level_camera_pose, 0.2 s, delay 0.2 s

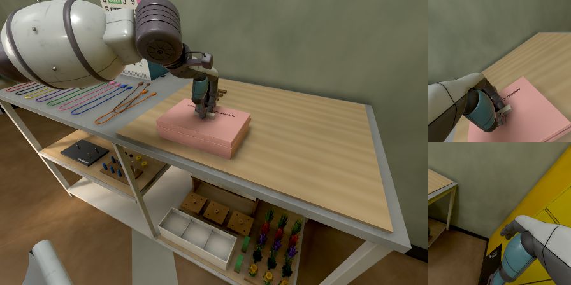R 704 131 -84, 0 100 0, 64 0 77, 119, tips 21 -14 152, 30 130 154, 6 130 155. L -27 285 503, 1 100 3, -45 3 -89, 9, tips 22 -43 153, 30 -72 154, 6 -72 154. Base. Head 40 39. Camera 379, 0 63 78, 100 0 0
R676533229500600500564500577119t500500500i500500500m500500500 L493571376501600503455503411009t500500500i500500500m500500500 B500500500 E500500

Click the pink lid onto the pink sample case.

L493572376501600503455503411000t502483494i500510496m500506497 E499500
